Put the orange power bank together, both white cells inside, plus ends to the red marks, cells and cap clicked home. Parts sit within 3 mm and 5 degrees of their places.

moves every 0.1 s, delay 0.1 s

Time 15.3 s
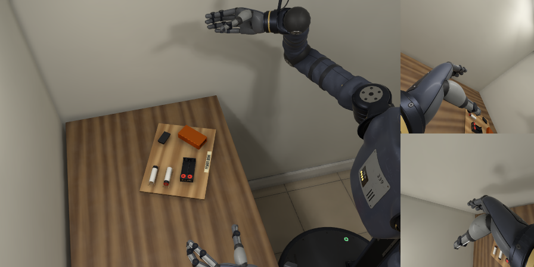C552 R507679490407502463466534588096t515488623i521606624m504606625r487607622l472604602e579737524 L505731352457505590590510542096t515512623i521394624m504394625r487393622l472396602e595798315

hold
Lm500502500
Li498500500m500519499r500511501l500502501
Li496500500m500544485r500542494l502524507
Li495500500m502555462r502563467l506554496
Lm502540457r503550448l507561468
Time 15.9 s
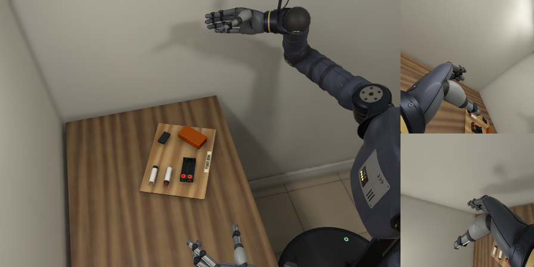C552 R507680490407502463466534588096t515488623i521606624m504606625r487607622l472604602e579737525 L505731352457505590590510542080t515512623i517394624m504440609r488438613l474424609e595798315

Li498500500m502517469l505538455
Ll501511465
Lm500501494l500500486
Lm500500496r500500498l501500496
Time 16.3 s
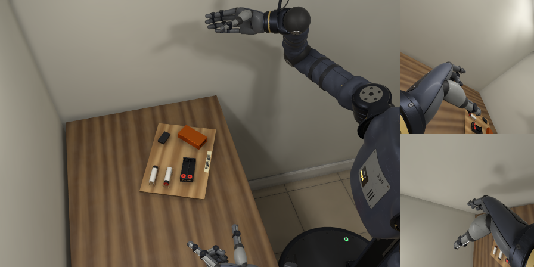C552 R507680490407502463466534588096t515488623i521606624m504606625r487607622l472604602e579737525 L505731352457505590590510542072t515512623i515395624m506457577r490460571l478462563e595798315

Rm500498500 Lr500499496l501499497
Ri498500500m500481499r500489501l500498501 Ll500499497
Ri496500500m500456485r500458494l502476507 Lr500500498
Ri495500500m502445462r502437467l506446496 Lr500500499
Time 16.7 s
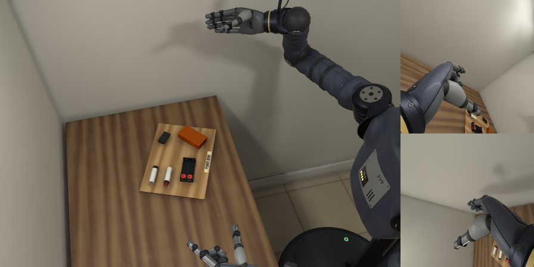C552 R507680490407502463466534588091t515488623i519605624m504583622r487589622l472597606e579737524 L505731352457505590590510542072t515512623i515395624m506456575r490460567l479461560e595798315

Rm502460456r503450448l507439468
Ri498500500l505462455
Rl501489465
Rm500499494l500500486
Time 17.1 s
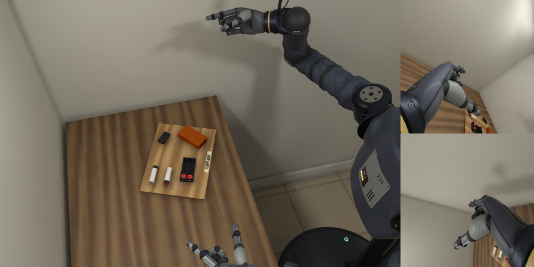C552 R507680490407502463466534588072t515488623i516605624m506544579r490540571l479538566e579737524 L505731352457505590590510542072t515512623i515395624m506456575r490460566l479461560e595798315

Rt500501500i500499500m500500495r500501495l500501494
R501501497501499499500t500509501i500491501
R502504493502497498500t500513501i500489501
R503508487504494496500t500515501i500485501r500500499
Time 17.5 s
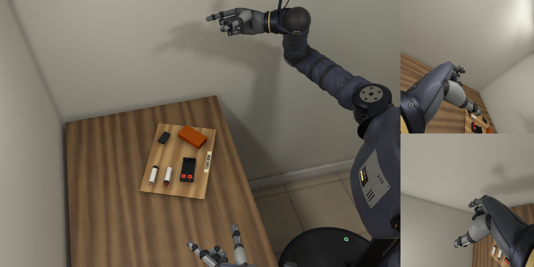C552 R508680488408504461465533588059t515496624i516597625m506544574r490540566l478539560e579737524 L505731352457505590590510542072t515512623i515395624m506456575r490460566l479461560e595798315

R504512481506491494500t500513500i500488500
R505517476508489492500t500507501i500492501r500500499l500500499
R505520473509487492500t501521499i501480499m501500497r500500497l501501498
R505522472509487492500t500508500i500493500m501500500r500500499l501500500
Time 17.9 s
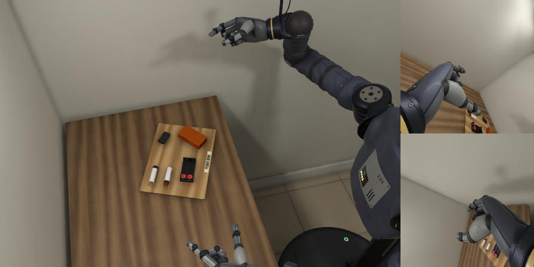C552 R510688478416518449454527584036t515511625i516581626m506544573r490540565l479539559e579738524 L505731352457505590590510542072t515512623i515395624m506456575r490460566l479461560e595798315

R505523473510487492500t501519497i501483497m500500498r500500498l500501498
R505526473510487492500t499491500i499510500m500500502r500500502l500500501
R505528472510487493500
R505530472511487494500e502504500
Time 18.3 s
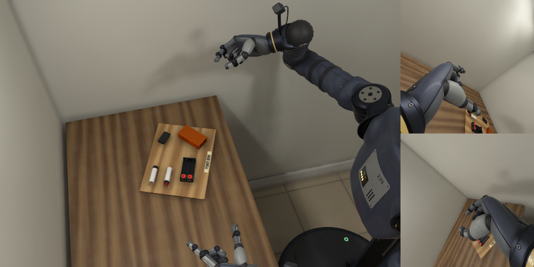C552 R513700465430535438441521578033t515514624i515580625m506543574r490540566l479539559e578740523 L505731352457505590590510542072t515512623i515395624m506456575r490460566l479461560e595798315

R504532472511487494500
R505534472511488494500
R505536472511488495500
R504538472511487496500
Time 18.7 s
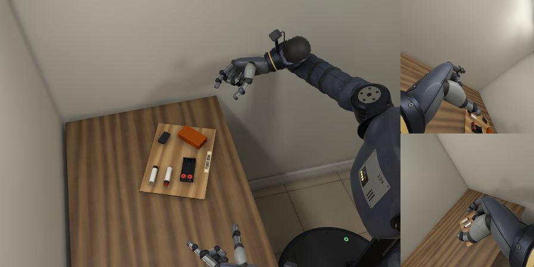C552 R516716453446552434428513569039t515509624i515584625m506544574r490540566l479539560e578744523 L505731352457505590590510542072t515512623i515395624m506456575r490460566l479461560e594798315

R504539472511487496500
R505539473511488496500
R505540474511489497500
R504541474510489497500
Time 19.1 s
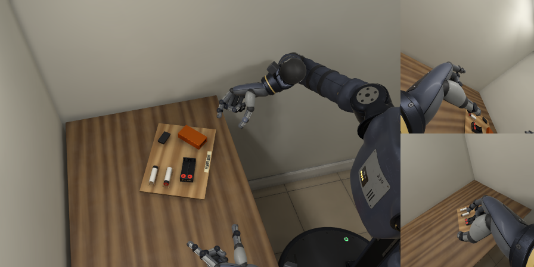C552 R518734441461566435417507556039t515509624i515584625m506544574r490540566l479539560e577749520 L505731352457505590590510542072t515512623i515395624m506456575r490460566l479461560e594798315

R504541475510489498500
R504540476510490499500
R504539478509491499500
R503532482507492499500
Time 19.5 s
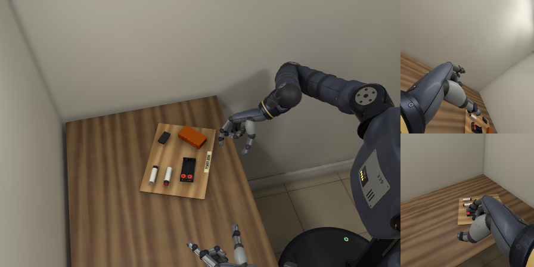C552 R521753430473576440410501543039t515509624i515584625m506544574r490540566l479539560e575757516 L505731352457505590590510542072t515512623i515395624m506456575r490460566l479461560e594798315

R502522487505494499500
R502512494e499501498
R501504498501499500500
hold
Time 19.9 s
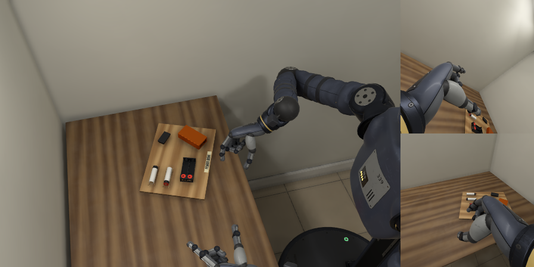C552 R522759427477579443407500538039t515509624i515584625m506544574r490540566l479539560e575758515 L505731352457505590590510542072t515512623i515395624m506456575r490460566l479461560e594798315

hold
R500500500
R500498500 L500498500
R500493500e500494499 L500493500e500493500
R500487500e500486500 L500487500e501486500
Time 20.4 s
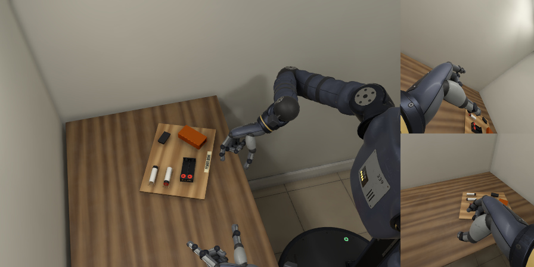C552 R522758427477579443407500538039t515509624i515584625m506544574r490540566l479539560e574757514 L504730352457505590590510542072t515512623i515395624m506456575r490460566l479461560e594797315

R501482500e500481500 L501481500e501481500
R501476500e498479499 L501477500e498479500
R500475500e497478499 L500475500e497478499
R500478500e499479499 L500478500e498479499
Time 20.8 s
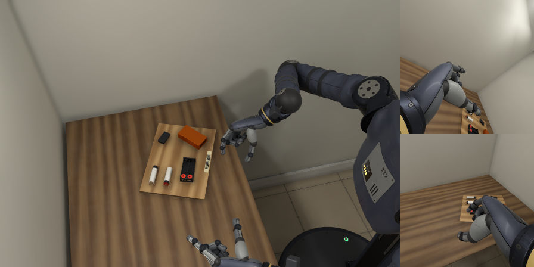C552 R522748427477579443407500538039t515509624i515584625m506544574r490540566l479539560e574748514 L505720352457505590590510542072t515512623i515395624m506456575r490460566l479461560e593787315

R500481500e500480500 L500480500e500480500
R500480500e500480500 L500480500e501480500
R500480500e500479500 L500480500e501480500
R501480500e500480500 L501480500e501480500
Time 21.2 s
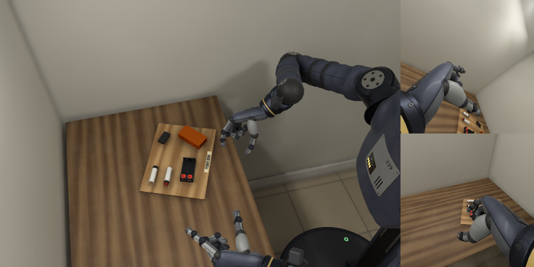C552 R522739427477579443407500538039t515509624i515584625m506544574r490540566l479539560e574739514 L505711352457505590590510542072t515512623i515395624m506456575r490460566l479461560e593778315

R500480500e500480500 L500480500e500480501
R500479500e499479499 L500479500e499480500
R500480500e499480499 L500480500e500480500
R500481500e500481500 L500481500e501481500
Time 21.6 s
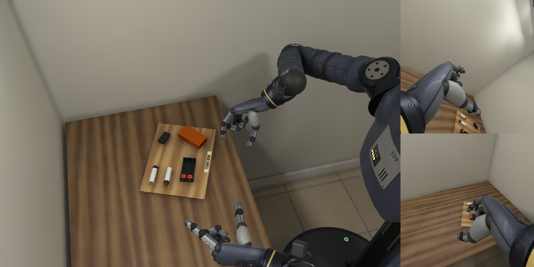C552 R522730427477579443407500538039t515509624i515584625m506544574r490540566l479539560e574730514 L505702352457505590590510542072t515512623i515394624m506456575r490460566l479461560e593770315

R500481500e500480500 L500481500e501481500
R501480500e500480500 L501480500e500481500
R501483500e501482500 L501483500e502482501
R500488500e503484501 L500488500e506485501
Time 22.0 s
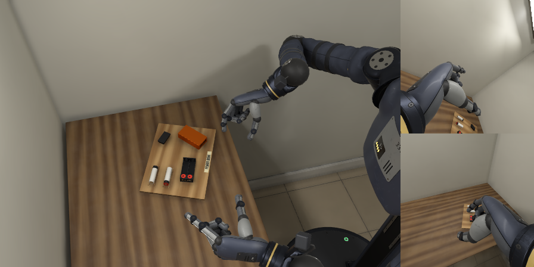C552 R522721427477579443407500538039t515509624i515584625m506544574r490540566l479539560e574722514 L505694352457505590590510542072t515512623i515394624m506456575r490460566l479461560e593761315

Le505492501
hold
hold
hold
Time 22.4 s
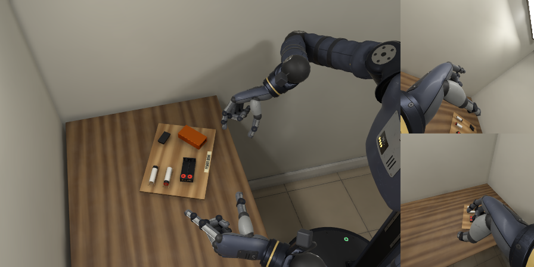C552 R522721427477579443407500538039t515509624i515584625m506544574r490540566l479539560e575720515 L505693352457505590590510542072t515512623i515394624m506456575r490460566l479461560e595759315

hold
hold
B501500494
B504500482
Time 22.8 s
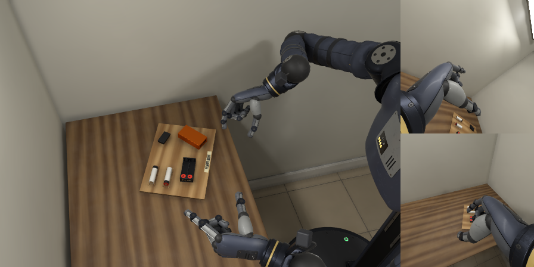C552 R522720427476579443408500538039t515509624i515584625m506544574r490540566l479539560e575720515 L504693353458505591590510542072t515512623i515394624m506456575r490460566l479461560e594759315

B507500468
R499500502 L498500502 B510500456
R499500503 L498500503 B512499445
R500500502500501500500 B514499437
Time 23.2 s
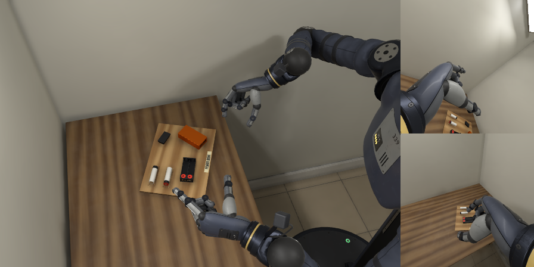C552 R522720443469579447413500550039t515509624i515584625m506544574r490540566l479539560e586720523 L495693371470505595595510530072t515512623i515394624m506456575r490460566l479461560e579759322

B515499432
L501499501 B516499428
B517499426
R500500501 B516499428
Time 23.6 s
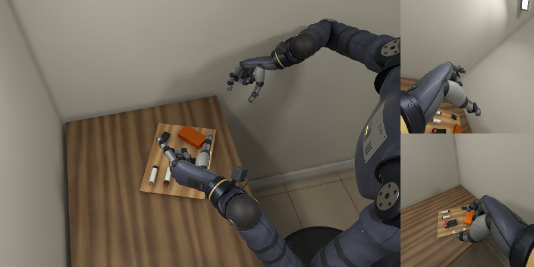C552 R527720468458579455426500568039t515509624i515584625m506544574r490540566l479539560e607720532 L486693404491505599599510508072t515512623i515394624m506456575r490460566l479461560e557759339

B515499432
B514499439
B512499449
L500500498 B509500460
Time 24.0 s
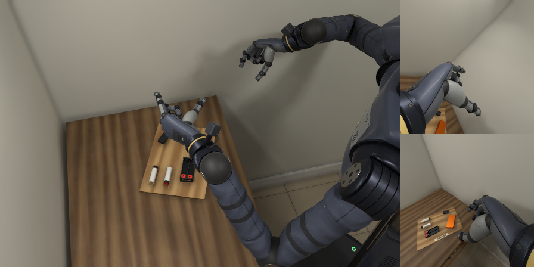C552 R536720490450579463441500580039t515509624i515584625m506544574r490540566l479539560e627720537 L483693435510505599599510489072t515512623i515394624m506456575r490460566l479461560e541759356

B506500472
R500499498 B503500485
R500499497 L500499497
hold
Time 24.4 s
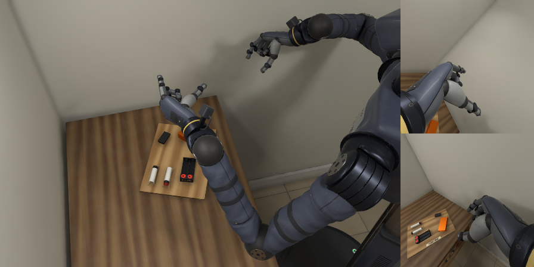C552 R540720495448579466445500584039t515509624i515584625m506544574r490540566l479539560e633720538 L484693443516505599598510484072t515512623i515394624m506456575r490460566l479461560e537759361

hold
hold
hold
R500500501500499500500
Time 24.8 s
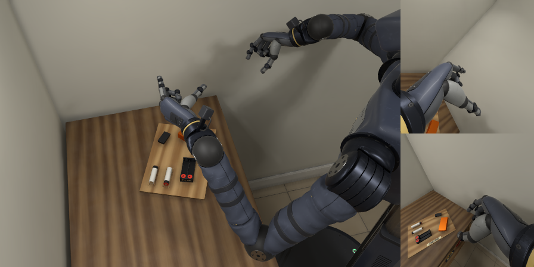C552 R540720495448579466445500584039t515509624i515584625m506544574r490540566l479539560e632720538 L483693442515505599598510484072t515512623i515394624m506456575r490460566l479461560e537759361

hold
hold
R496504494500498500500t500505500i500496500 L499502500497500500500t500496501i500504501
R491510488501495499500t500513500i500488500 L498504500494500501500t500488501i500511501
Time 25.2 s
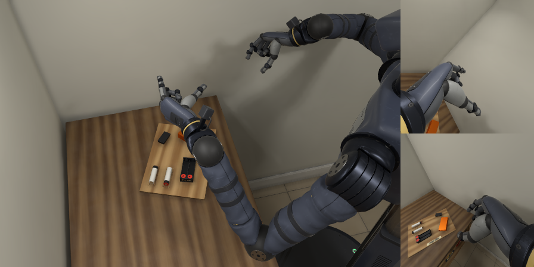C552 R539721494449579465443500582038t515510624i515583625m506544574r490540566l479539560e632720537 L483693442515507599598510484070t515511623i515396624m506456575r490460566l479461560e537759361

R484519481501492499500i500488500 L496507500490499502500i500512501
R479526475501490499500t500510500i500489500 L494510500485499502500t500487500i500513500
R477533472501489499500t501503499i501495499m500500499r500500499 L493511500483499502500t500488500i500513500
R478538473501489499500t502516496i502483496m500500497r500500497l500500498 L493512500482499502500t500487500i500513500
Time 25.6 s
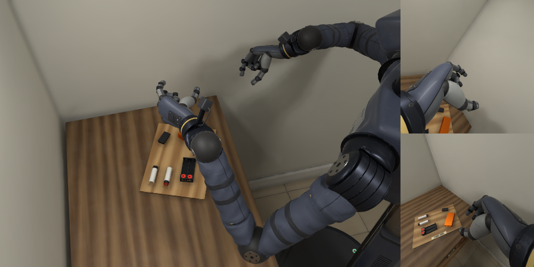C552 R531732483456580460432500573018t515523624i515570625m507544574r490540566l479539560e625727533 L481698442514527595598509483045t515495624i515413625m506456575r490460566l479461560e530754357

R480541475501490499500t501500500i500499500m499500500r499500500l500499500e490518487 L493514500482499502500t500487500i500513500
R482543477501491499500t501512497i501488497m500500499r500500499l500500499e492517487 L493515500482499503500t500488500i500512500
R483545479501492499500t499495502i499507502m500500502r500500502l500500501e493519486 L494516501481499503500t500490500i500510500
R484545480501492500500r500500501e494519485 L494516501481499502500t500491500i500504500
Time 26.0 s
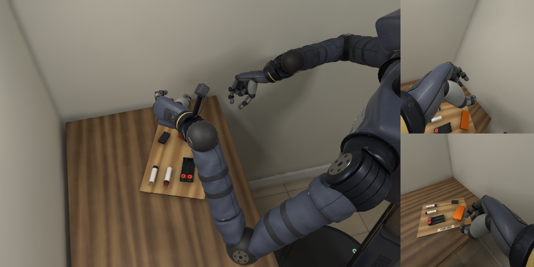C552 R523751472464582455422500563005t516532623i516560623m506543573r490540565l479539559e620736527 L478705442511553584598508483023t515480624i516428625m506456575r490460566l479461560e522746354

R485546481501492500500t499493502e495518485 L493517501482499502500t500498500i500503500
R485547482501493500500e494516485 L493518502482499503500t500497500i499502500
R486546484501494500500 L494519502482499503500t500497499i500505499m500500499r500500499
R489542486501494499500 L494520502482499503500t501484496i502516496m500500497r500500497l500499498
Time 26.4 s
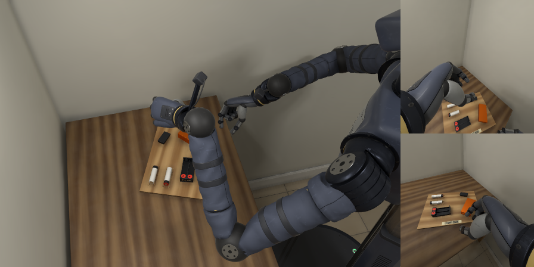C552 R516771464470583453415500553015t515525624i516568625m506544574r490540566l478539559e618743520 L475714442508574567598506482016t515475624i515432625m506456574r490460566l479461560e517740354

R492532489500496499500 L494521502482499503500t500495499i500505499m500500499r500500499l501500500
R495521493500498500500 L494522502482499502500t501488497i501511497m500500498r500500498l501500498
R497510498 L494524502481499502500t499508502i498491502m500500502r500500502l500500501
L494524503481499503500i499491502
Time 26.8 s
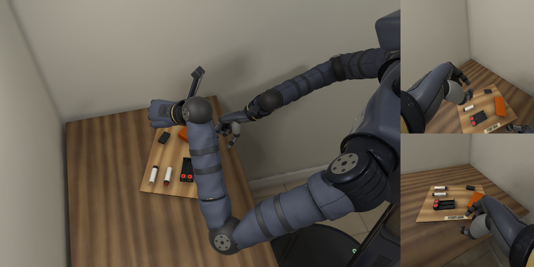C552 R514782460473583452413500549016t515525624i516568625m506544574r490540566l478539559e616746516 L472725442504590544598504482001t516465622i516442623m506457572r490460564l479461558e513735357

L494525503482499503500
L494526503482499502500t500504501
L494528502482499502500
L493528503482499503500
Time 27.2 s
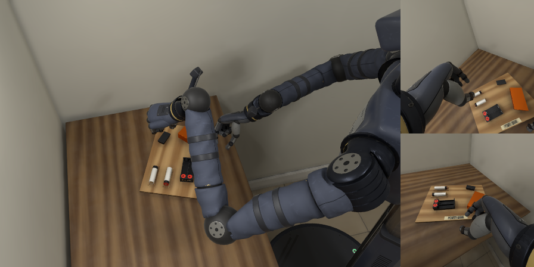C552 R514782461473583452413500550016t515525624i516568625m506544574r490540566l478539559e616746516 L469737442501599517598502482015t515475624i515432625m506456574r490460566l478461559e511733362

L493529503482499503500
L494530503482499503500
L494532502482499503500
L494533502482499503500
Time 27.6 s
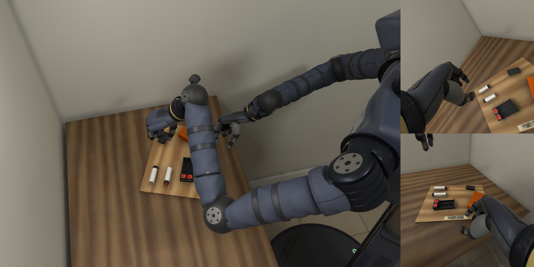C552 R514782461473583452413500550016t515525624i516568625m506544574r490540566l478539559e616746516 L465751442497599489599501483016t515475624i515432625m506456574r490460566l478461559e510732369

L494534503482499503500
L494535503482499503500
L493536503482499503500
L494537503482499502500e505499525
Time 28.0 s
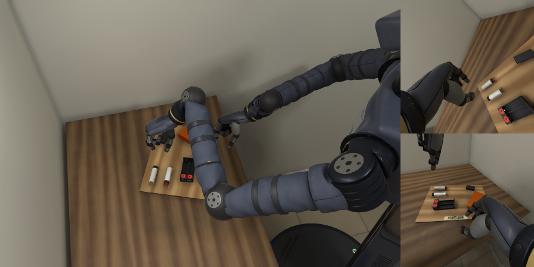C552 R514782461473583452413500550016t515525624i516568625m506544574r490540566l478539559e616746516 L462766442494592462599500485016t515475624i515432625m506456574r490460566l478461559e512732379

L494536502483499502500e507499527
L494533502485499503500e510501527
R501500499 L496526502489500502500e509501522
L498517501493500502500
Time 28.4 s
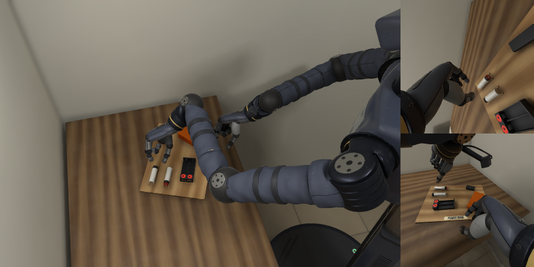C552 R514782461473583452413500550016t515525624i516568625m506544574r490540566l478539559e617746516 L460780442492581442599499486016t515475624i515432625m506456574r490460566l478461559e515732391

L499508500497500501500
L500502500499500500500
hold
hold
hold
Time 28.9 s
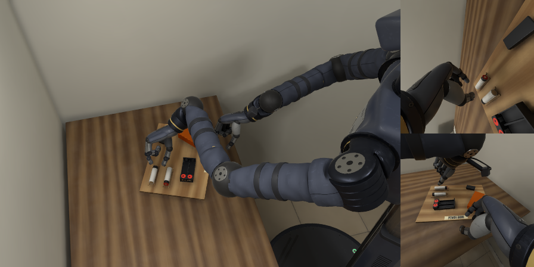C552 R514782460473583452413500550016t515525624i516568625m506544574r490540566l478539559e617746516 L459782442492579439599500486016t515475624i515432625m506456574r490460566l478461559e516732393

Le505507500
Le510513502
Le513515503
Le513514504
